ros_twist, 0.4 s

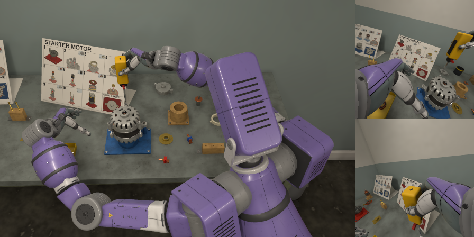R 693 69 352, 34 62 -70, 93 -33 16, 34, tips 24 29 126, 20 80 127, 3 76 128, -13 72 124. L 638 280 241, -10 -70 -71, -99 14 0, 96, tips 15 13 123, 21 -105 124, 4 -107 125, -13 -107 122. Base. Camera -218 508 1151, 54 -42 -73, -60 -80 2

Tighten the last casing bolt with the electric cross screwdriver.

right_twist: {linear: {x: -0.001, y: -0.001, z: -0.015}, angular: {x: 0.00, y: 0.00, z: 0.00}}
right_gripper: {position: 0.020}
right_thumb: {thumb_x: 0.000, thumb_y: 0.000, thumb_z: 0.000}
right_index: {index_x: 0.000, index_y: 0.000, index_z: 0.000}
right_middle: {middle_x: 0.000, middle_y: 0.000, middle_z: 0.000}
right_ring: {ring_x: 0.000, ring_y: 0.000, ring_z: 0.000}
left_twist: {linear: {x: 0.000, y: 0.000, z: 0.000}, angular: {x: 0.00, y: 0.00, z: 0.00}}
left_gripper: {position: 0.096}
left_thumb: {thumb_x: 0.000, thumb_y: 0.000, thumb_z: 0.000}
left_index: {index_x: 0.000, index_y: 0.000, index_z: 0.000}
left_middle: {middle_x: 0.000, middle_y: 0.000, middle_z: 0.000}
left_ring: {ring_x: 0.000, ring_y: 0.000, ring_z: 0.000}
cmd_vel: {linear: {x: 0.000, y: 0.000}, angular: {z: 0.000}}
